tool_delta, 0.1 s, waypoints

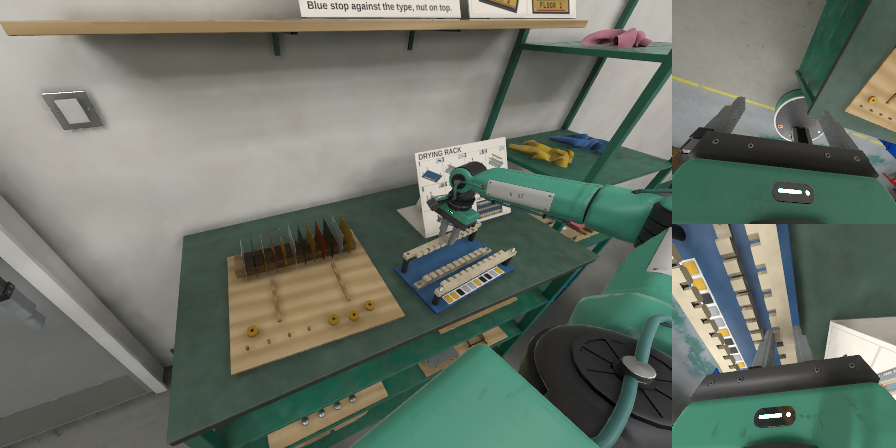R 344 531 604, 0 100 0, -48 0 88, 27. L -508 359 186, 0 100 0, 85 0 53, 110. Base. Head -32 38. Camera 622, 0 62 78, 100 0 0

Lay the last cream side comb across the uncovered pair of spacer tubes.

R500500508500500500489 L500500500500500500500 B500500500 E505500
